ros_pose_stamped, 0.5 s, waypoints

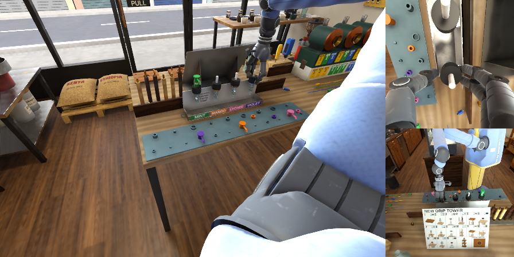R 512 -925 959, 4 -1 -100, 83 -55 4, 51, tips 0 -37 177, 15 36 178, -15 35 178. Base. Camera 113 -69 1373, 54 -52 -66, -70 -71 0
pose: {position: {x: 0.5116, y: -0.9247, z: 0.9595}, orientation: {x: 0.880, y: 0.474, z: 0.016, w: 0.014}}
gripper: {position: 0.0505}
thumb: {thumb_x: 0.0000, thumb_y: -0.0375, thumb_z: 0.1768}
index: {index_x: 0.0152, index_y: 0.0362, index_z: 0.1779}
middle: {middle_x: -0.0152, middle_y: 0.0350, middle_z: 0.1780}
base: {forward: 0.0000, left: 0.0000, turn_left: 0.000}

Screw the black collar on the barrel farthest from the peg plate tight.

pose: {position: {x: 0.5112, y: -0.9269, z: 0.9592}, orientation: {x: 0.573, y: 0.819, z: 0.020, w: 0.007}}
gripper: {position: 0.0514}
thumb: {thumb_x: 0.0000, thumb_y: -0.0382, thumb_z: 0.1768}
middle: {middle_x: -0.0152, middle_y: 0.0355, middle_z: 0.1779}
